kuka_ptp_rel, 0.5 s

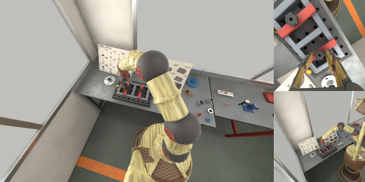R joints -34 21 32 83 0 44 -12, 532 338 108, -1 0 -100, -71 70 0, 52. Torso joints 237. Base. Camera 44 200 890, 49 3 -87, 7 -100 0

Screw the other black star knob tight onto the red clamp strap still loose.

PTP_REL {A1 0.03, A2 -0.17, A3 0.15, A4 0.18, A5 -0.16, A6 -0.55, A7 -2.57}
GRIP(5.4)
